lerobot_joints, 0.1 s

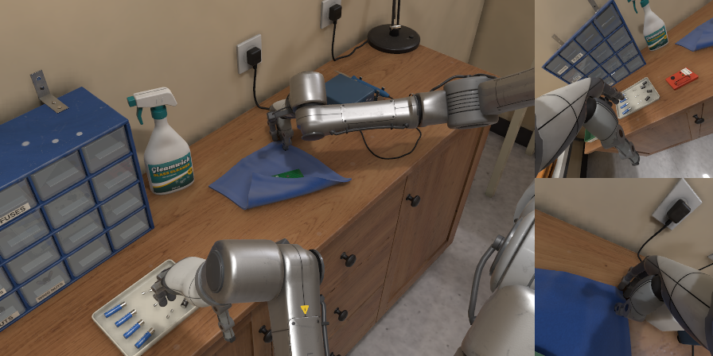R joints 40 24 -46 74 11 -77 76, 743 -211 17, -3 2 -100, 87 -49 -4, 24, tips 16 32 134, 25 77 136, 6 68 136, -11 64 132. L joints 2 43 -12 139 25 -91 39, 484 338 162, 0 0 -100, -100 0 0, 104, tips 9 10 133, 25 -112 135, 6 -113 135, -11 -113 131. Torso joints 795. Base. Camera 93 648 904, 46 -56 -69, -79 -62 -2
{"right_j1.pos": 40.1, "right_j2.pos": 23.9, "right_j3.pos": -45.9, "right_j4.pos": 73.5, "right_j5.pos": 11.1, "right_j6.pos": -77.0, "right_j7.pos": 76.4, "right_grip.pos": 23, "right_thumb_x.pos": 15.6, "right_thumb_y.pos": 32.3, "right_thumb_z.pos": 133.8, "right_index_x.pos": 25.4, "right_index_y.pos": 77.1, "right_index_z.pos": 135.8, "right_middle_x.pos": 6.5, "right_middle_y.pos": 67.7, "right_middle_z.pos": 135.6, "right_ring_x.pos": -11.1, "right_ring_y.pos": 64.4, "right_ring_z.pos": 131.5, "left_j1.pos": 1.9, "left_j2.pos": 43.4, "left_j3.pos": -11.6, "left_j4.pos": 139.4, "left_j5.pos": 25.5, "left_j6.pos": -90.8, "left_j7.pos": 38.6, "left_grip.pos": 100, "left_thumb_x.pos": 8.8, "left_thumb_y.pos": 10.0, "left_thumb_z.pos": 133.1, "left_index_x.pos": 24.9, "left_index_y.pos": -112.4, "left_index_z.pos": 134.9, "left_middle_x.pos": 6.5, "left_middle_y.pos": -112.7, "left_middle_z.pos": 135.3, "left_ring_x.pos": -11.3, "left_ring_y.pos": -113.2, "left_ring_z.pos": 131.3, "t1.pos": 795.4, "forward.pos": 0.0, "left.pos": 0.0, "turn_left.pos": 0.0}

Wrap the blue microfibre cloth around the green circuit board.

{"right_j1.pos": 39.8, "right_j2.pos": 23.6, "right_j3.pos": -46.0, "right_j4.pos": 73.6, "right_j5.pos": 11.5, "right_j6.pos": -77.4, "right_j7.pos": 76.2, "right_grip.pos": 16, "right_thumb_x.pos": 15.6, "right_thumb_y.pos": 34.8, "right_thumb_z.pos": 134.4, "right_index_x.pos": 24.4, "right_index_y.pos": 70.7, "right_index_z.pos": 135.3, "right_middle_x.pos": 6.5, "right_middle_y.pos": 62.2, "right_middle_z.pos": 135.0, "right_ring_x.pos": -11.1, "right_ring_y.pos": 59.3, "right_ring_z.pos": 131.5, "left_j1.pos": 2.0, "left_j2.pos": 43.5, "left_j3.pos": -11.6, "left_j4.pos": 139.4, "left_j5.pos": 25.5, "left_j6.pos": -90.8, "left_j7.pos": 38.6, "left_grip.pos": 100, "left_thumb_x.pos": 8.8, "left_thumb_y.pos": 10.0, "left_thumb_z.pos": 133.1, "left_index_x.pos": 24.9, "left_index_y.pos": -112.4, "left_index_z.pos": 134.9, "left_middle_x.pos": 6.5, "left_middle_y.pos": -112.7, "left_middle_z.pos": 135.3, "left_ring_x.pos": -11.3, "left_ring_y.pos": -113.2, "left_ring_z.pos": 131.3, "t1.pos": 795.1, "forward.pos": 0.2, "left.pos": 0.0, "turn_left.pos": 0.0}
